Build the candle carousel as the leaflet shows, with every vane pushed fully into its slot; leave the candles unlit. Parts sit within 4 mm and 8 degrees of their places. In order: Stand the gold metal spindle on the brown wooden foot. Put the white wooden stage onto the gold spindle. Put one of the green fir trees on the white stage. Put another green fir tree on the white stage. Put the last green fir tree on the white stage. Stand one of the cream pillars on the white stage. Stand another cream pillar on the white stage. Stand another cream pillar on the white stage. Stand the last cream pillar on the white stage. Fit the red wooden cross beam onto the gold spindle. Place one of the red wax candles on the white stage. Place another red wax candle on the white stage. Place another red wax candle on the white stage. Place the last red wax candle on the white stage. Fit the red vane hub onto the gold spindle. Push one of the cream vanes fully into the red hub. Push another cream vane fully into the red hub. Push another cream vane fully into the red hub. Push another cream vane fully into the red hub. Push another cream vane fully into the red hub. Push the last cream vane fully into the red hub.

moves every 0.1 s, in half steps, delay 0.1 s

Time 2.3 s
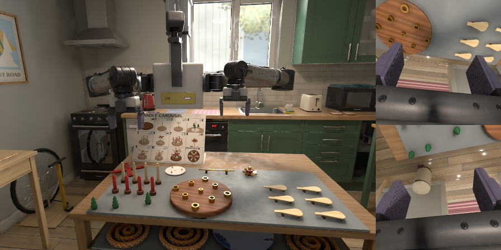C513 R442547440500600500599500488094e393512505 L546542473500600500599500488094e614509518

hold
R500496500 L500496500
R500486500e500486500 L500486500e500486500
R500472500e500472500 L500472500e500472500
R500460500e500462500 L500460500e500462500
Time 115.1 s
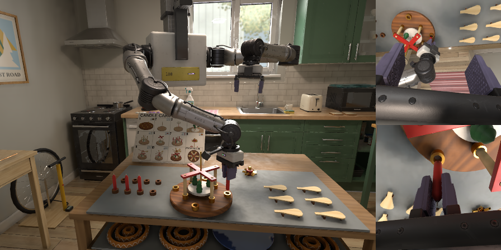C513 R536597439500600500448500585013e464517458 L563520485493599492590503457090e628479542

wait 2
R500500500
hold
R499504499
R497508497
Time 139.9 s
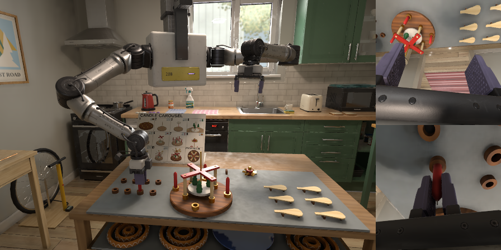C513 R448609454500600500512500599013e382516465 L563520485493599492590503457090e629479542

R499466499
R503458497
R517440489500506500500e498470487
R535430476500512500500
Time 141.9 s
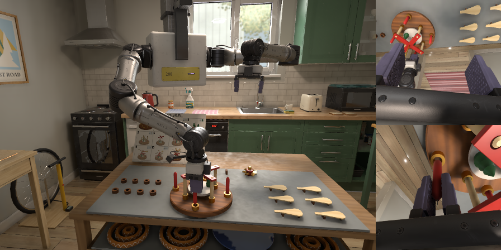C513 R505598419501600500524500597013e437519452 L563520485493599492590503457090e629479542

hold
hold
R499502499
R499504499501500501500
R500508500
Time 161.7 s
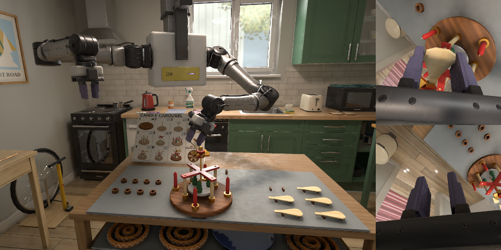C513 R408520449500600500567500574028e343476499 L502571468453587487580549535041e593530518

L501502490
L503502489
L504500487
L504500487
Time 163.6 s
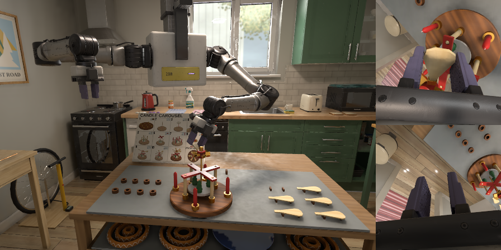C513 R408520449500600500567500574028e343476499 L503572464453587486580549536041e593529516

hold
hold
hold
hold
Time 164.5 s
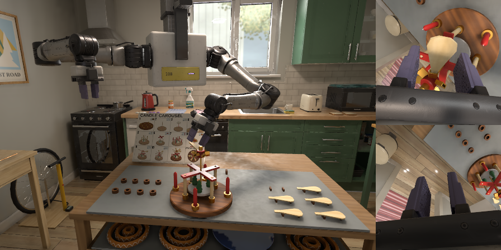C513 R408520449500600500567500574028e343476499 L506568464453587486580549536052e595527516

L504430501
L507454493
L504478493
hold
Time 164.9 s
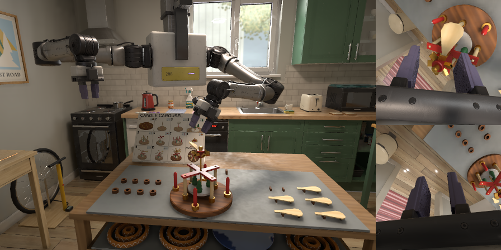C513 R408520449500600500567500574028e343476499 L507554464453587486580549536052e598521514

L500500500
hold
hold
B503499494
B508496483
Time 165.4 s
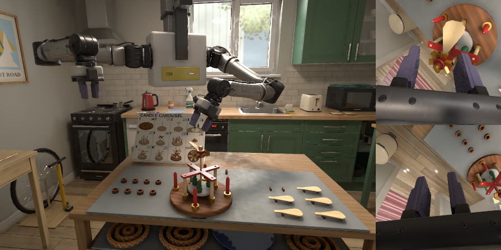C513 R408520449500600500567500574028e343476499 L507553464453587486580549536052e598520514

B514493470
B519491458
B524490448
B529489440
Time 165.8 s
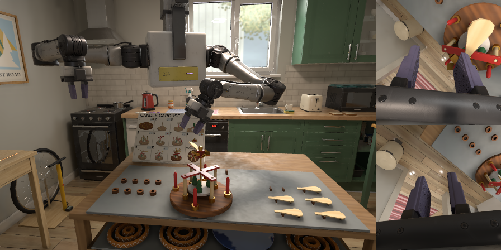C513 R395520450500600500574500567028e337476505 L496553454452587491583549527052e592520498

B534489434
B537490428
B539491425
B540494425
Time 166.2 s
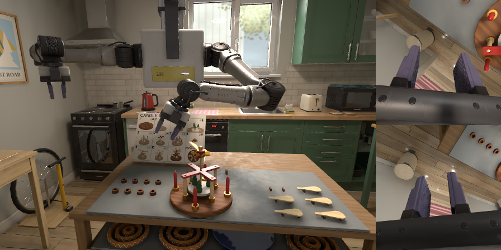C513 R373520454500600499587500550028e328476520 L472553437451587501587549509052e576520462

B540496426
B538498428
B535500433
B530502441
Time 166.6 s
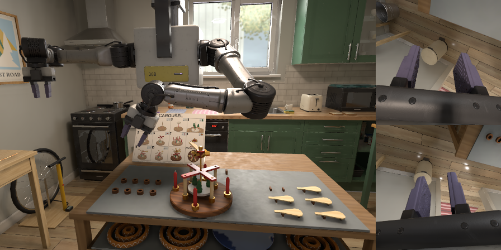C513 R354520463500600499596500529028e325476537 L447553424453587512587549490052e553520424

B525503449
B520503459
B515503471
B508502483
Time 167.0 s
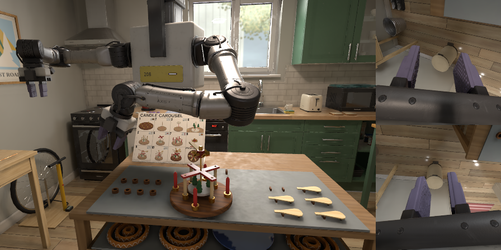C513 R345520471500600499599500515028e327476550 L432553419455587519584549477052e535520402

hold
hold
hold
hold
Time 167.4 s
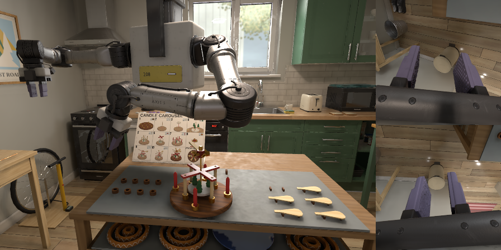C513 R345520472500600499599500513028e328476552 L430553419455587520584549476052e531520398

hold
L523506500497504500510
L549512498494510500500
L582520496490516499500
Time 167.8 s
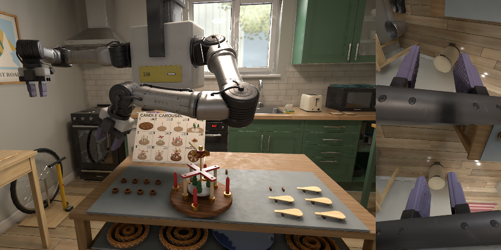C513 R344520472500600499599500513028e328476552 L433554419456587519583548473052e533520398

L607524496487520499500
L623528497486522500500
L627530496484524499500
L629532494486526497500e619462536
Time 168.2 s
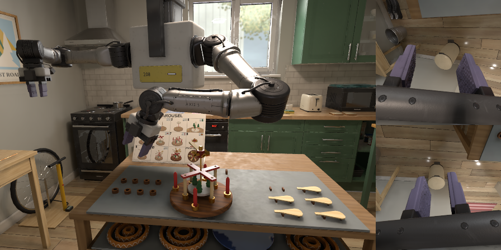C513 R345520472500600499599500513028e328476552 L457560418459589517578545456062e554518402

L629530494486526497500
L630530496486524497500
L629530497486524497500
L629528494487524499500
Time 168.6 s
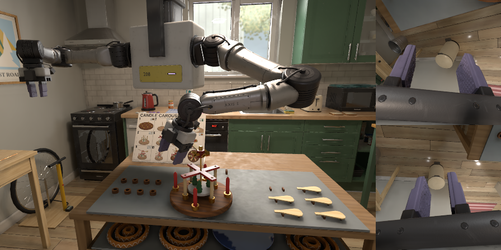C513 R345520472500600499599500513028e328476552 L486566416463592514568537437062e580510412

L629526494489524497500
L630526496487524496500
L629526497487524496500
L630528496489524497500
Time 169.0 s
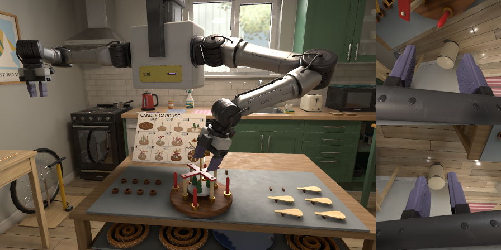C513 R345520472500600499599500513028e328476552 L515572415467594512555529422062e600497427

L630526496489524497500
L630524496490524496500
L630524496490524496500
L629524494490524496500
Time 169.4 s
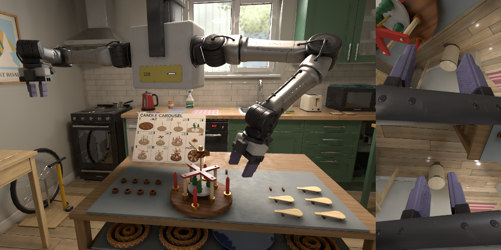C513 R345520472500600499599500513028e328476552 L543578414471595510541522411062e611484440

L630524496490524496500
L629526497490524496500
L630528496490526496500e512480528
L629528494487528496500
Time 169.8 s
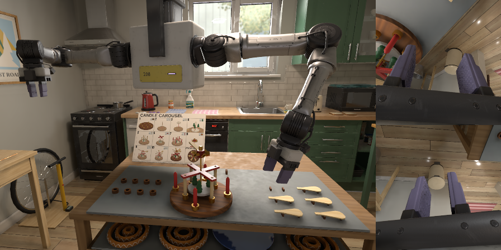C513 R345520472500600499599500513028e328476552 L572584413475597508524514404062e615475448

L629530494487530496500
L627536496491528494500
L623544494491524494500
L615558495493520496500
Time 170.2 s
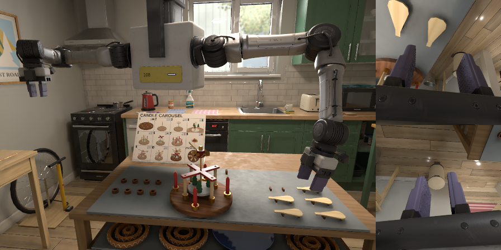C513 R345520472500600499599500513028e328477552 L601591412479598505505506400062e616475451

L602568496493520496500
L575570495493518496500
L551566497496516496500
L527556498497510497500
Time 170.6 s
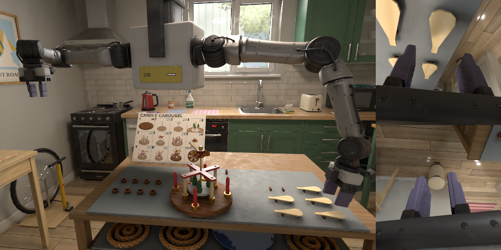C513 R345520472500600499599500513028e328477552 L621605411482598502491500400062e613485444

L507544499
L499526501
L496510501
hold
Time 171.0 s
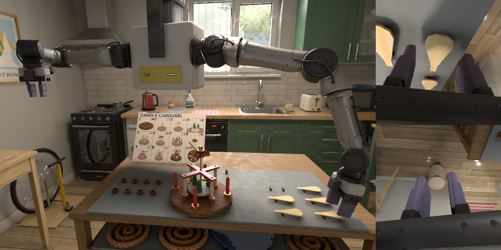C513 R345520472500600499599500513028e328477552 L623613411483598502488500401062e609494440

hold
hold
hold
L500516500
L500530500
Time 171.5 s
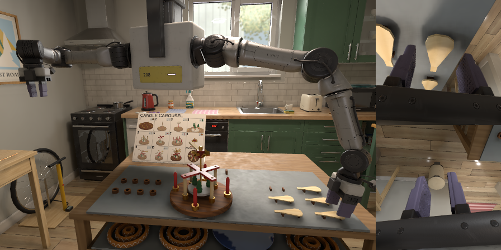C513 R345520472500600499599500513028e328477552 L623613411483598502488500401062e609494440

L497530500
L500522500e493526501
L503512500501500499500e497516506
L500504503e500508500
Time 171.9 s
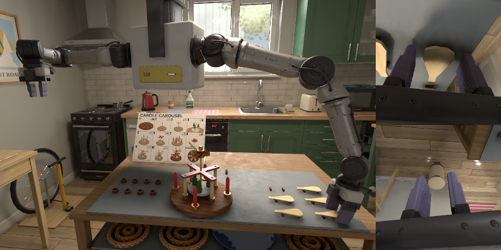C513 R345520472500600499599500513028e328476552 L623619411483598502488500401062e607500439

hold
L501498499500500500469
hold
hold
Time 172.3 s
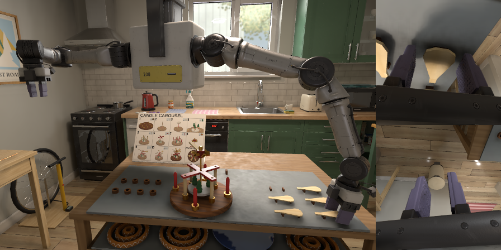C513 R345520472500600499599500513028e328476552 L623619411483599503488501401061e607501439

hold
hold
hold
hold
